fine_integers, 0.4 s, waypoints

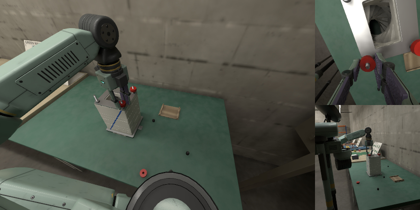R 508 253 252, 0 0 -100, 95 -31 0, 30. Base. Camera 233 23 571, 67 20 -71, 28 -96 0
50833,25307,25206,25363,18497,16,2968,0,0,0

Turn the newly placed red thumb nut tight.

50866,25454,25202,31030,4710,-20,0,-1,-17,-2
